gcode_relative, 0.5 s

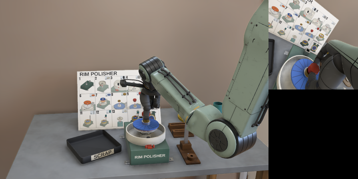R 610 -40 152, 1 0 -100, 78 -63 0, 13, tips 22 34 129, 23 77 131, 8 54 76, -13 52 67. Base. Camera -258 573 643, 79 -51 -34, -54 -84 1

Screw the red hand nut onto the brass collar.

G91 G1 X-0.1 Y0.5 Z14.2 A0.0 B0.0 C0.0 S16.3
M100 (thumb) 0.1 -10.4 2.5
M100 (index) -1.7 10.9 3.2
